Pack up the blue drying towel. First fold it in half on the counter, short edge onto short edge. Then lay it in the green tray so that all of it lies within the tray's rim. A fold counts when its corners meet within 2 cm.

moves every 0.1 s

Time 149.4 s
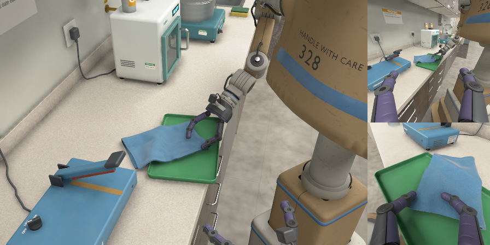C538 R511686466438558447435500576051t500466646i500533647e571608541 L529633349473520594596493529126t500575646i500426647e602597293

hold
hold
R500485501t500489500i500511500
R498471503t500488500i500512500
R491465512
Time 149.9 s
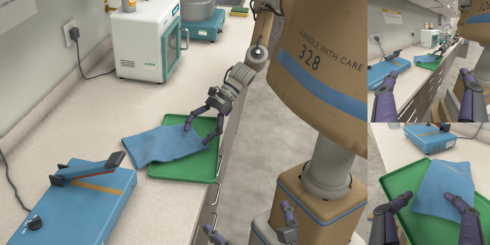C538 R510679467438558447435500576069t500456646i500542647e570604543 L529633349473520594596493529126t500575646i500426647e602597293

R483465520e460462520
R482472519e435463515
R485480515e433472504
R491489510e459484499
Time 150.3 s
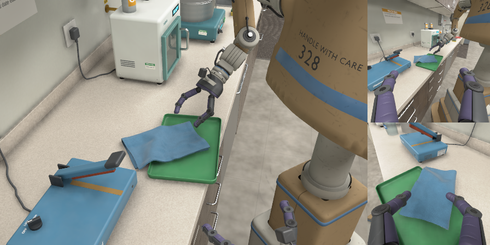C538 R502668474439558447435501576074t500454646i500545647e547589549 L528633349473520594596493529126t500575646i500426647e602597293

Re489496499
hold
hold
R489501501500503501500t500498500i500502500e493504498
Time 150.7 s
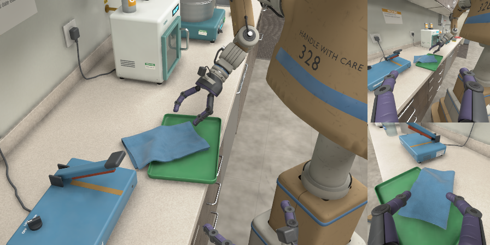C538 R502668475438558447436500577074t500454646i500545647e544587549 L529633349473520594596493529126t500575646i500426647e602597293

R474504502500505501500
R462507503500507500500i500502500
R455509504500508500500
R451509505501509500500
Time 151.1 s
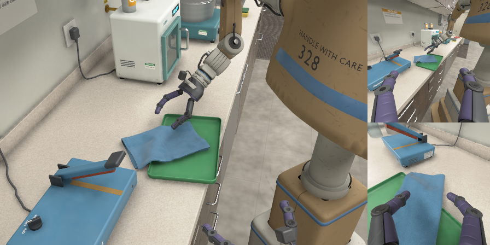C538 R484672476432557454444500583078t500452646i500547647e540592547 L528633349473520594596493529126t500575646i500426647e602597293

R449509505501510500500
R450508505500510499500
R452508505500509499500
R461507504501507500500
